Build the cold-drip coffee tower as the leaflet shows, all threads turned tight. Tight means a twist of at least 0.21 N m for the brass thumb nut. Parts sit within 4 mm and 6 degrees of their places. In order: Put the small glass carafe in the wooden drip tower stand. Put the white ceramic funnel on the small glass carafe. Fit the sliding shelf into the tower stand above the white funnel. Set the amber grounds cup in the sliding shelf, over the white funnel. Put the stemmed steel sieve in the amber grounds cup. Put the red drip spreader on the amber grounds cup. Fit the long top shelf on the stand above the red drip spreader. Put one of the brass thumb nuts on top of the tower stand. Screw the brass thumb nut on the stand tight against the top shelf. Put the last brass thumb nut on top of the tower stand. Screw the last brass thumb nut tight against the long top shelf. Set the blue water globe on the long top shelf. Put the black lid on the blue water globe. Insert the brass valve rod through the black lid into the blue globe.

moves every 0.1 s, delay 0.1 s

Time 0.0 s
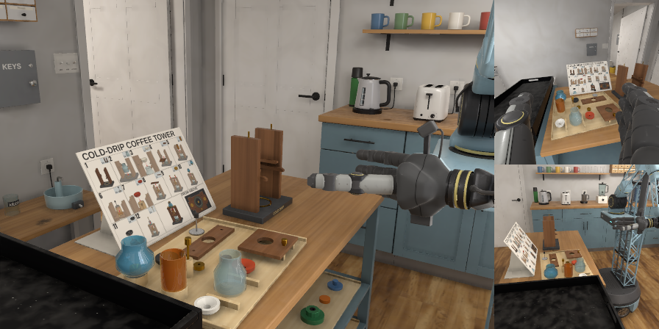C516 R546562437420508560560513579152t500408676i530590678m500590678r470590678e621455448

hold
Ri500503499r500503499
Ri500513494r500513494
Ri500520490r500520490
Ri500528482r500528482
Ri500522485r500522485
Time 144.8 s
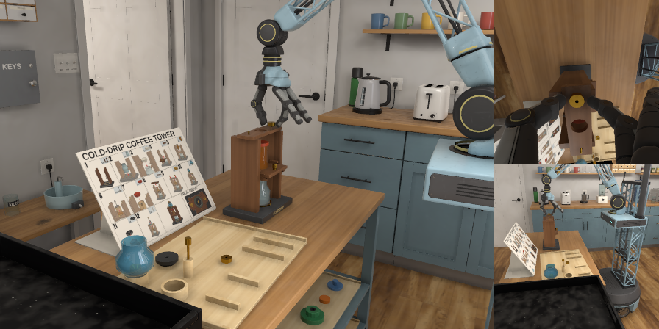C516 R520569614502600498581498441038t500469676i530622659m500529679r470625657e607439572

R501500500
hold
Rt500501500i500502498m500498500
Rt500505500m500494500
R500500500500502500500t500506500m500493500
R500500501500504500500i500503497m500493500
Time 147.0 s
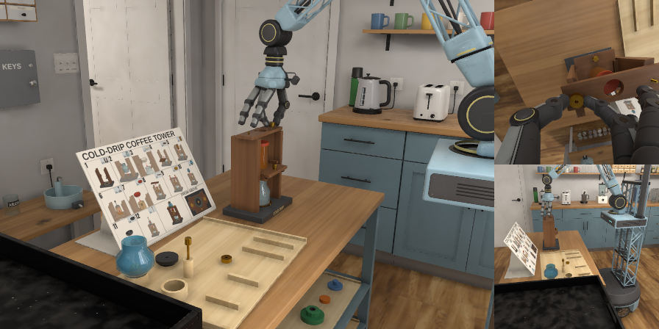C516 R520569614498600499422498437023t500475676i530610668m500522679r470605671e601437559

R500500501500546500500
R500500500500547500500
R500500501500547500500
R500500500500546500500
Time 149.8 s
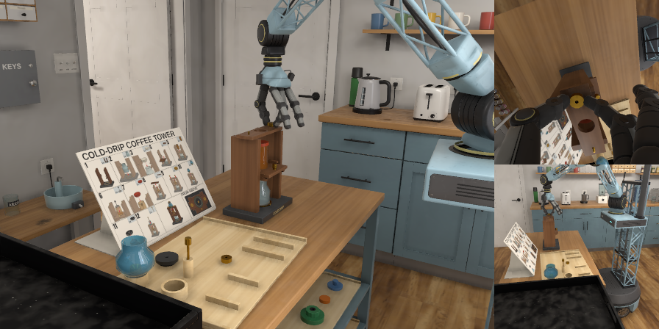C516 R520569614501600499561498421023t500476676i530605671m500522679r470605671e567457518

hold
hold
hold
R500500501500499500500t500502500m500496499
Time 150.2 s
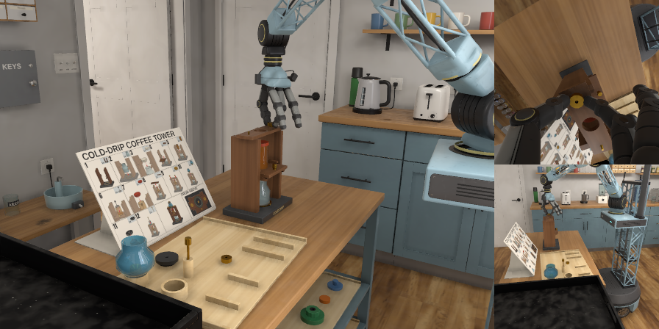C516 R520569614501600499554498416023t500476676i530605671m500522679r470605671e566458517

R500500501500498500500t500499500m500499500
R500500500500494500500m500501500
R500500500500489500500t500499500
R501500500500480500500t500499500m500501500
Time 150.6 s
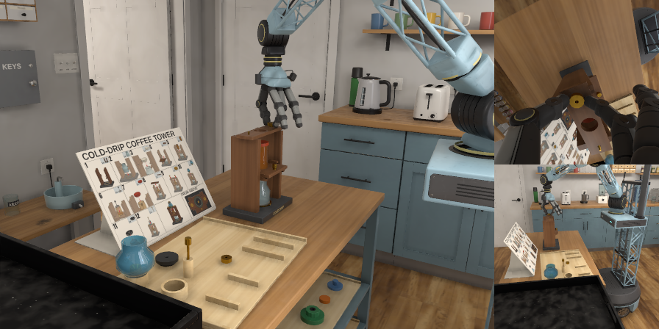C516 R520569614501600499559498420025t500475676i530605671m500523679r470605671e566457518

R501499501500470500500t500498500m500501500
R501499501500461500500t500494500i500501499m500505500r500501499
R500499500500455500500t500492500i500510494m500506499r500510494
R500499499500452500500t500495500i500514491m500504499r500513492
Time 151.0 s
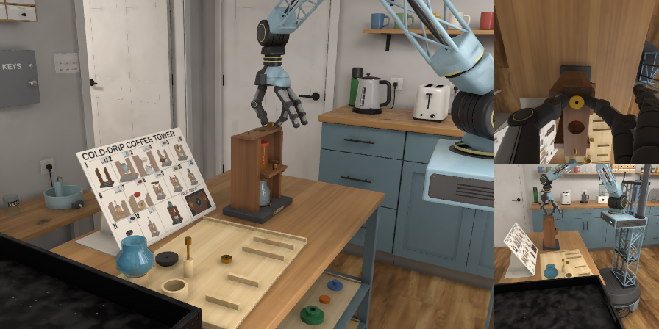C516 R521569614502600499590498456031t500472676i530606671m500526679r470606670e570453522

R500499500500452500500t500499500i500514490r500512492
R501499500500452500500i500510492r500510492e515489514
R500499500500452501500r500507494
R500500499500452500500i500504496r500506495
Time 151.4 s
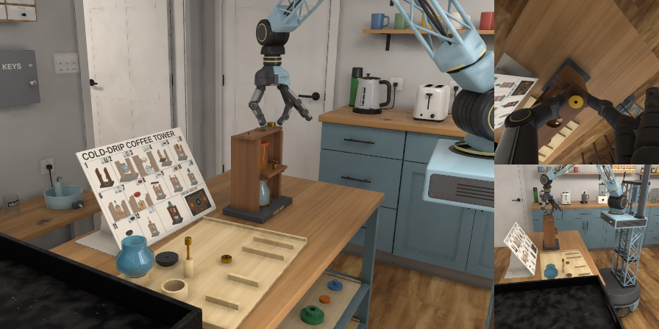C516 R521569614502600500599498516037t500468676i530620661m500529678r470619662e577447528

R500499501500452500500
R500500501500452500500
R500500500500452500500
R500499500500452500500
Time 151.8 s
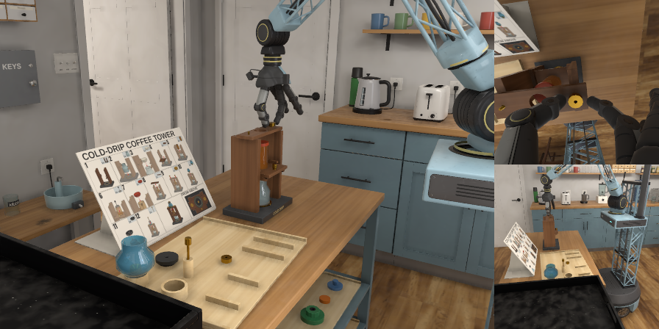C516 R520569614502600502557498582037t500469676i530624657m500529678r470625657e583443535

R500499500500452501500
R500500500499453501500
R500500500500454500500
R499500500500454500500e508496510
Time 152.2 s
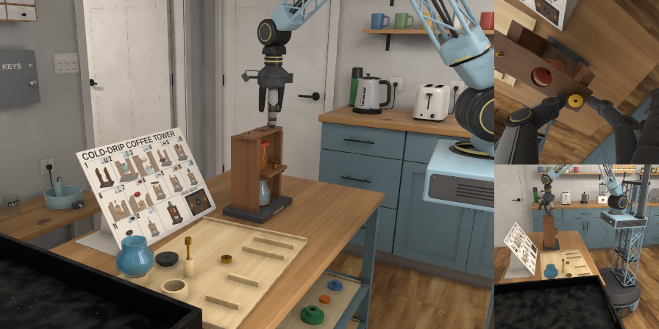C516 R520569614500600502498498600037t500469676i530624657m500529678r470625657e589440542

R500499499500454500500
R501499500500454500500
R501500500500454500500
R500500500500454500500
